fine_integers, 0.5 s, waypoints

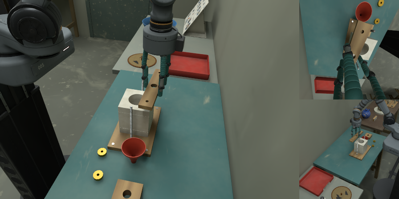R 493 107 216, 1 0 -100, -48 -87 -1, 62. Base. Camera 612 -463 628, -19 75 -63, 96 28 5
49294,10657,21627,-30356,7849,-198,6184,0,0,0

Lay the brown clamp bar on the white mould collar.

43911,9299,21827,-30645,6840,-38,5198,-1,6,0
